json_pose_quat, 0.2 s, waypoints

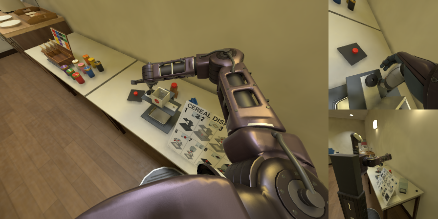R 588 -63 184, 0 0 -100, 99 -17 0, 28, tips 9 24 103, 20 64 105, 6 64 105, -8 34 56, -18 32 50. Base. Camera 121 -21 644, 54 -14 -83, -25 -97 0
{"arm": {"position": [0.588, -0.063, 0.184], "rotation": [0.000, -0.766, -0.643, -0.002], "gripper": 0.028, "thumb": [0.009, 0.024, 0.103], "index": [0.020, 0.064, 0.105], "middle": [0.006, 0.064, 0.105], "ring": [-0.008, 0.034, 0.056], "little": [-0.018, 0.032, 0.050]}, "base": [0.000, 0.000, 0.000]}

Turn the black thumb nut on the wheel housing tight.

{"arm": {"position": [0.576, -0.053, 0.183], "rotation": [0.001, -0.765, -0.644, -0.001], "gripper": 0.040, "thumb": [0.007, 0.011, 0.104], "index": [0.020, 0.065, 0.105], "middle": [0.006, 0.065, 0.105], "ring": [-0.008, 0.034, 0.055], "little": [-0.017, 0.032, 0.050]}, "base": [0.000, 0.000, 0.001]}
